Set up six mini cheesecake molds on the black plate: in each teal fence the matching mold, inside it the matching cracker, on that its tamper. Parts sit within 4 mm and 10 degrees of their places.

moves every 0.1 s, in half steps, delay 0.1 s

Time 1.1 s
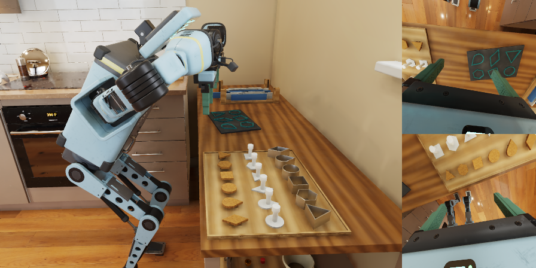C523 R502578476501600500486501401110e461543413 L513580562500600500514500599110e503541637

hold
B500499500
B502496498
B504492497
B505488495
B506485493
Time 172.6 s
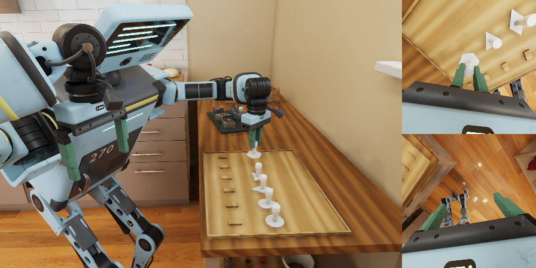C523 R447569368501600500450500414110e387544330 L544615479500600500424500435020e523583550

L505438584500494500500e468466560
L506460598501490502500
L506482607501488502500
L507494611500486500500
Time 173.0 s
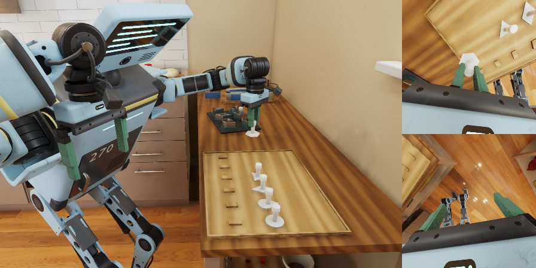C523 R447569368501600500450500414110e386544330 L545603499500600500427500431020e516574563

L507496611500486500500
L506498609500486500500
L506500609500486500500
L505500612502486499500
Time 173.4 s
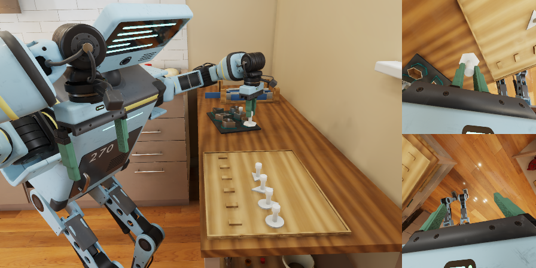C523 R447569368501600500450500414110e386544330 L547602522500600499435500424020e503573578

L505500612502486499500
L507500611500486500500
L507500611501486502500e450498531
L505500610503486501500
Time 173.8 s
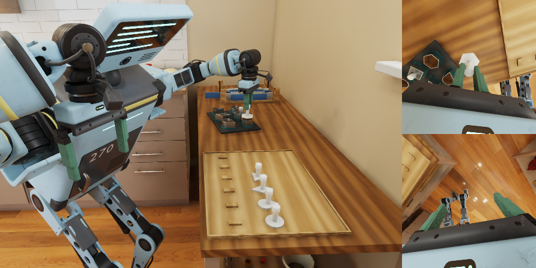C523 R447569368501600500450501414110e386544330 L548603547500600499443499418020e489571588

L505504610502488499500
L506510607502492499500
L505516601502494499500
L505520588
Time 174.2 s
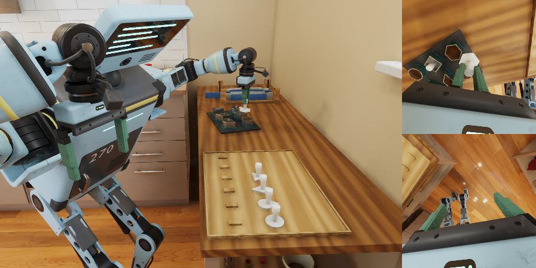C523 R447569368501600500450501414110e387544330 L550604570500600500450500414020e480570593

L503518561
L502514533
L501512514
L500510506
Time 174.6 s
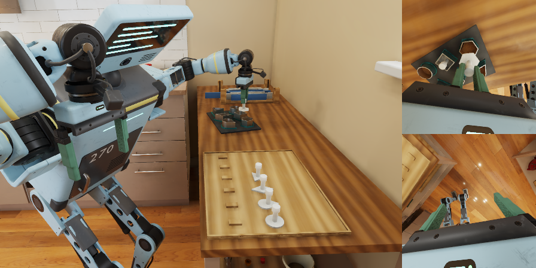C523 R447569368501600500450500414110e387544330 L550608582500600500451500413020e476569594

L501506502
L500504500
hold
hold
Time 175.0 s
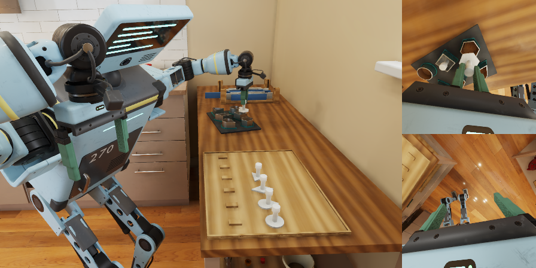C523 R447569368501600500450500414110e387544330 L550609582500600500451500413020e475569595

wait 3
L509508496
L517520493
L520536492500498500500
L519544493500496500500e513510495
